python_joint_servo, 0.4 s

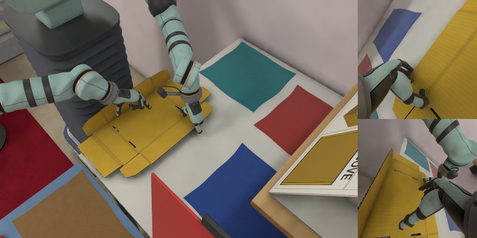R joints 51 46 -68 106 67 -50 25, 431 -57 76, 2 3 -100, 50 86 4, 61, tips 13 -10 103, 13 89 104, 5 37 62. L joints 52 7 -32 51 49 -87 51, 557 62 14, -34 6 -94, -93 14 35, 27, tips 13 -12 90, 13 -67 91, 5 -37 62. Torso joints 314. Base. Camera 915 -334 780, -42 41 -81, 71 71 -1
right.servo_j([0.891, 0.803, -1.185, 1.842, 1.169, -0.879, 0.434])
right.gripper.move(0.061)
right.move_thumb(0.013, -0.010, 0.103)
right.move_index(0.013, 0.089, 0.104)
right.move_middle(0.005, 0.037, 0.062)
left.servo_j([0.902, 0.120, -0.552, 0.887, 0.862, -1.515, 0.884])
left.gripper.move(0.027)
left.move_thumb(0.013, -0.012, 0.090)
left.move_index(0.013, -0.067, 0.091)
left.move_middle(0.005, -0.037, 0.062)
torso.move(0.314)
base.move(0.000, 0.000, 0.000)

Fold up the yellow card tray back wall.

right.servo_j([1.000, 0.770, -1.256, 1.649, 1.574, -0.826, -0.100])
right.move_index(0.013, 0.090, 0.104)
left.servo_j([0.901, 0.120, -0.552, 0.889, 0.862, -1.516, 0.884])
left.move_index(0.013, -0.066, 0.091)
left.move_middle(0.005, -0.037, 0.063)
